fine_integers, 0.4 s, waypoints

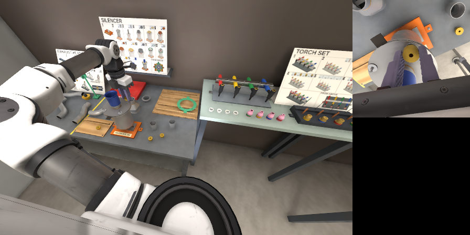R 672 361 217, 0 0 -100, -27 -96 0, 24. Base. Head 11 49. Camera 247 15 610, 65 13 -75, 20 -98 0
67236,36120,21655,-31106,4341,53,2435,0,0,0,1994,8477

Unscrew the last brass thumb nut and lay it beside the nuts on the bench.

66701,35276,28222,-30825,6040,26,0,-5,1,-2,1980,8477
